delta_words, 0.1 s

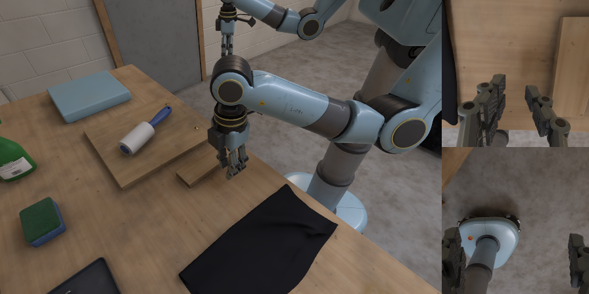R 23 397 954, 0 100 0, 8 0 100, 104. L 13 420 356, -1 100 0, -66 -1 75, 24. Camera 1388, -1 70 71, 100 2 0

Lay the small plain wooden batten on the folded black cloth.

R right 0 L left 29 down 7 away 28 ccw 1 open 40
